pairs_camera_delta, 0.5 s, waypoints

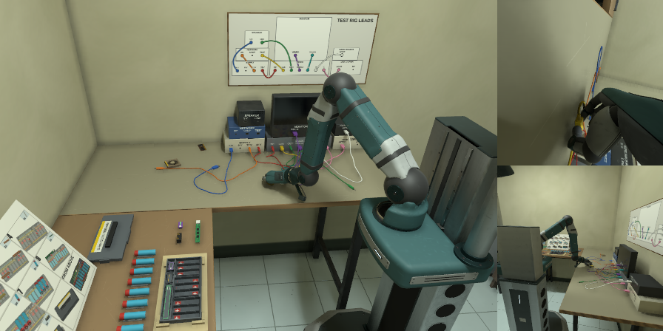R 108 56 1494, 2 4 100, -100 -7 2, 4, tips 18 33 107, 18 58 109, 6 45 64. Base. Camera 1633, 2 -86 -51

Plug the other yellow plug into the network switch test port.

position x=-1 y=-16 z=-8 rotation rx=+0.0 ry=-0.1 rz=+0.1 grip=-4 thumb thumb_x=+2 thumb_y=+18 thumb_z=-10 index index_x=+4 index_y=-18 index_z=-11 middle middle_x=+0 middle_y=+0 middle_z=+0 | base forward=+0 left=+0 turn_left=+0.0
